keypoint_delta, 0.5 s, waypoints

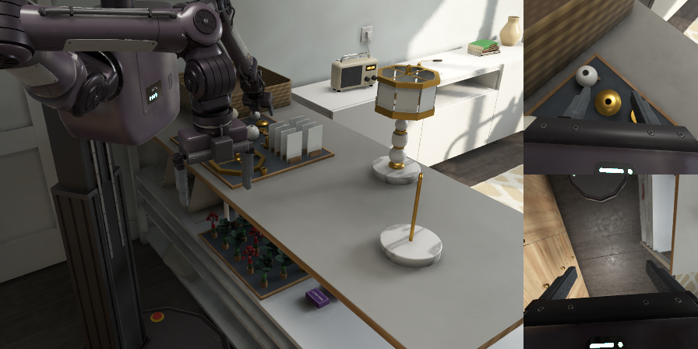R -84 472 810, 0 100 0, 88 0 47, 110. L -2 789 1971, 20 77 61, 95 -1 -30, 64. Base. Camera 1594, 0 48 88, 100 1 0

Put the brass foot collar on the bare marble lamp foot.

R502500501499501499499501499 L500541499497500503496499499 B500500500
